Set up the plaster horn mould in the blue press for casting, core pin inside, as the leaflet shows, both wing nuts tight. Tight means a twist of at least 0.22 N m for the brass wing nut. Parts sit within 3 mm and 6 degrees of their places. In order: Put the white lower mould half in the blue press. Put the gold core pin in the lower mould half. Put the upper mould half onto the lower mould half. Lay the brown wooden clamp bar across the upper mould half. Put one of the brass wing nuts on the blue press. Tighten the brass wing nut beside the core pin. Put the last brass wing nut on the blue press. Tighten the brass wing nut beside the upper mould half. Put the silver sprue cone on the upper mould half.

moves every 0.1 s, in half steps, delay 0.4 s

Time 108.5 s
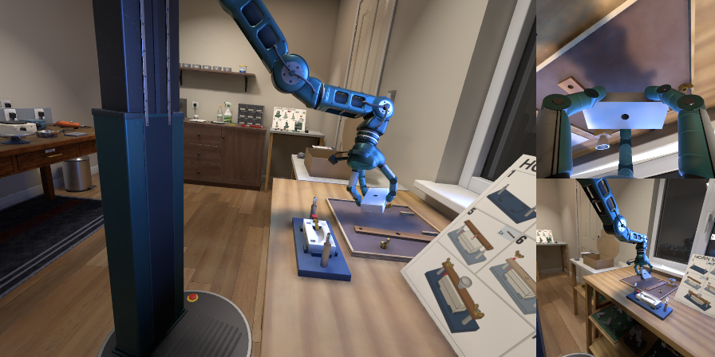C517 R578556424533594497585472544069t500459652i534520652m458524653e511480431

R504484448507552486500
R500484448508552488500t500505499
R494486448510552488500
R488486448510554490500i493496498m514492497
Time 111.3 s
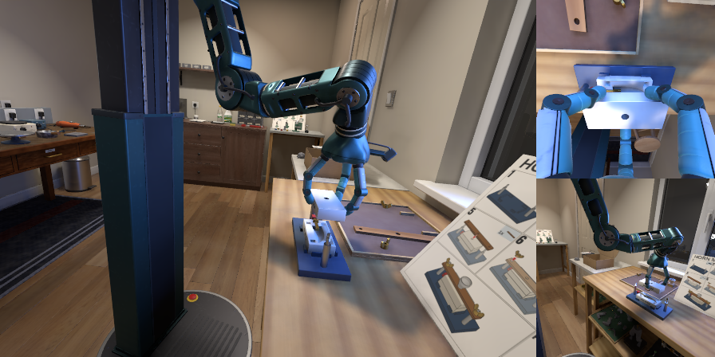C517 R538547384492600500448496414069t500460652i534520652m458524653e482494408

R494528500500500494500
R492540500498502490500
R494544498498502488500
R494538500498500490500
R496526500500500494500
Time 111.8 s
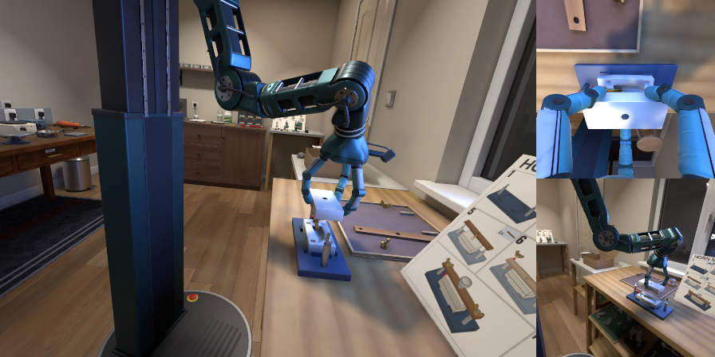C517 R538548384493600500447496415069t500460652i534520652m458524653e481494409

hold
R502502500
hold
hold
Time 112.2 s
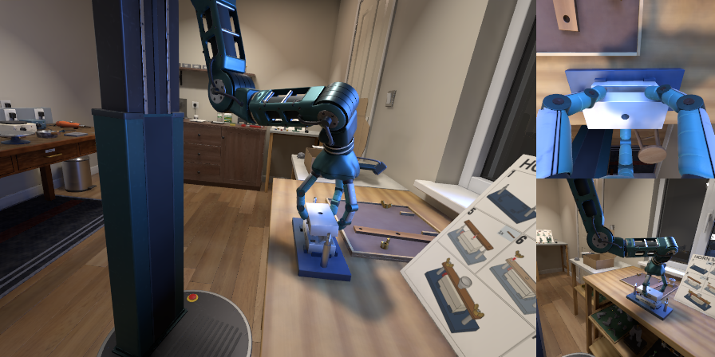C517 R537556384499600499446499416069t500460652i534520652m458524653e477496411

R500502500
R500506500500498500500
R500506500
hold
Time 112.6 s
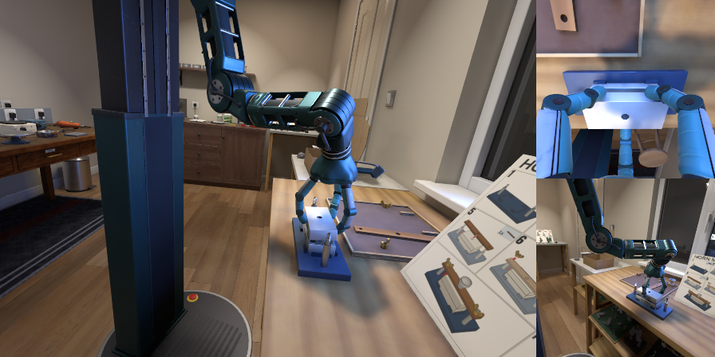C517 R537558384501600499446500416069t500460652i534520652m458524653e476496411

R500500498
R500500496
hold
R500498502
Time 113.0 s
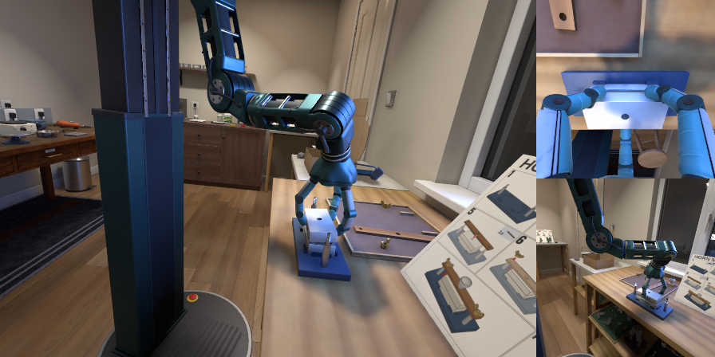C517 R537559384501600500447500415069t500460652i534520652m458524653e476496411

R500498506
R500500508
R500500504
R500500500
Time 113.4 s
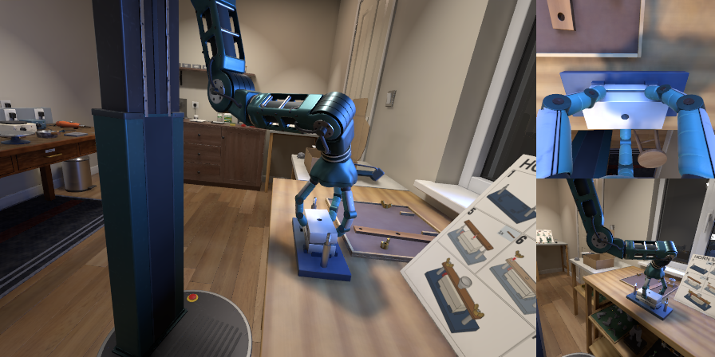C517 R537560383501600500447500415069t500459652i534520652m458524653e477496411

R502500498
R504500498
hold
hold
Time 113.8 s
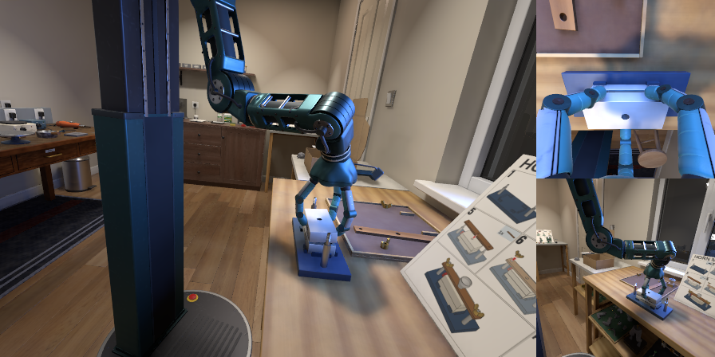C517 R537560384501600499447500415069t500460652i534520652m458524653e476496411

R500500500
R498502498
R496502498498500502500
R496502500500500504500
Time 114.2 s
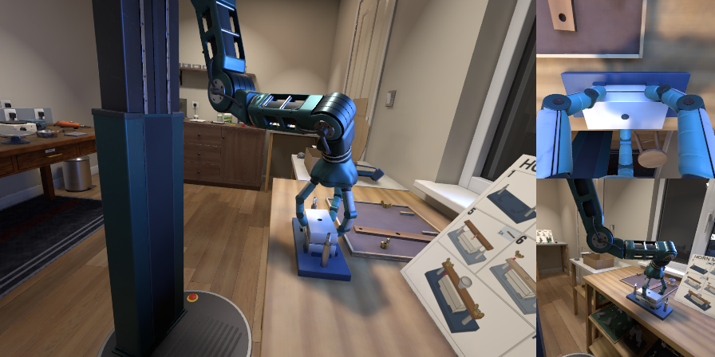C517 R537560384500600500447500415069t500460652i534520652m458524653e477495411

R500500500500500508500
R504502500500500510500
R508502500500500512500
R508502500500500512500
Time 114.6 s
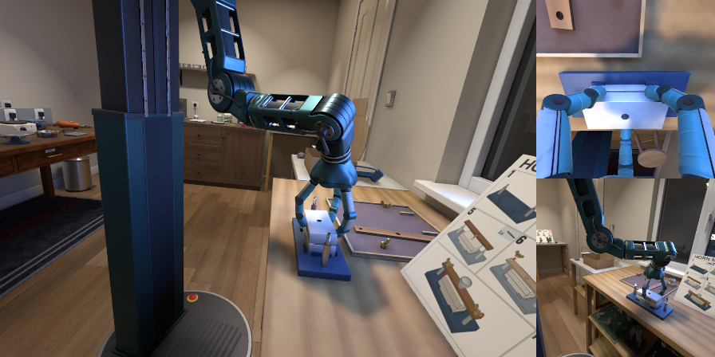C517 R537560384500600499447499415069t500460652i534520652m458524653e477496411

R504502500500500508500
R500502500
R498502502
hold
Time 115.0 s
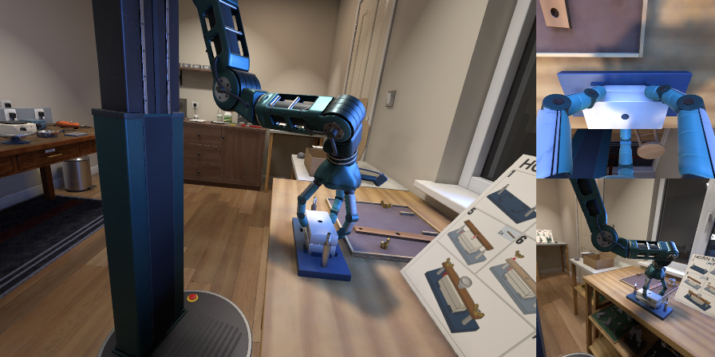C517 R538561384492600499447496415069t500460652i534520652m458524653e480494409

hold
hold
Rt500502500i495497499m512493498
Rt500496500i502501500m506497499
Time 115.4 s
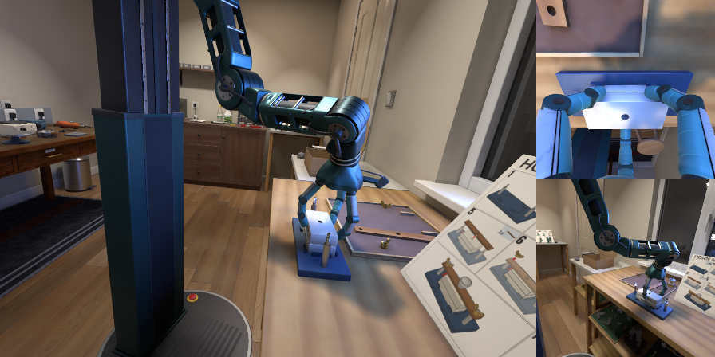C517 R538561384490600499447494415069t500460652i534520652m458524653e482494408

R500498500t500489501i510505501m498501500
R500496500t500487501i512507501m496503500
R500486500t500490500i511507500m495503499
R500476500t500496500i505503500
R500470500m499501500
R500470500
